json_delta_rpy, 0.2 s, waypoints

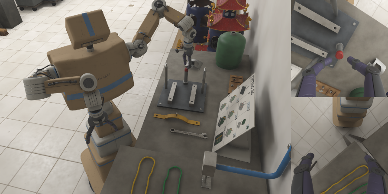R 390 -123 198, 0 0 -100, 0 100 0, 126, tips 0 -74 146, 0 74 147. L 101 604 169, 0 0 -100, -97 26 0, 38, tips 0 28 146, 0 -27 147. Base. Camera 1155 -266 1066, -67 34 -65, 50 87 -6

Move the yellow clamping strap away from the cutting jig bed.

{"right": {"position": {"x": 0.0, "y": 0.0, "z": 0.2}}, "left": {"position": {"x": 7.0, "y": -8.7, "z": 3.8}, "rotation": {"roll": -1.0, "pitch": -0.6, "yaw": -0.5}, "grip": 0.32, "thumb": {"thumb_x": 0.0, "thumb_y": 1.9, "thumb_z": 0.0}, "index": {"index_x": 0.0, "index_y": -2.6, "index_z": 0.0}}, "base": {"forward": 0.0, "left": 0.1, "turn_left": 0.0}}
